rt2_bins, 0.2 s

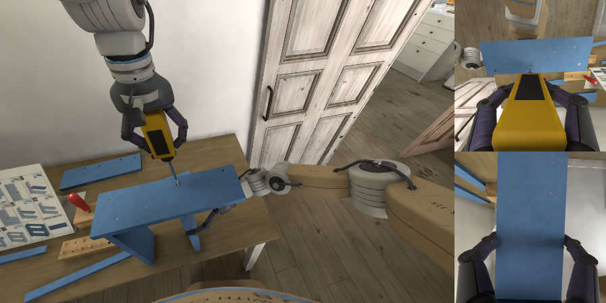R 329 109 226, -22 91 -34, -97 -23 0, 102, tips 0 -60 146, 0 59 147. L 360 121 491, -2 -2 -100, -22 97 -1, 34, tips 0 26 145, 0 -25 146. Base. Camera 93 -3 766, 66 -2 -75, -4 -100 0

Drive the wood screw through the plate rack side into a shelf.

0 128 128 128 128 128 128 78 128 128 128 128 128 128 128 128 128 128 128 128 215 128 128 128 128 128 128 128 128 128
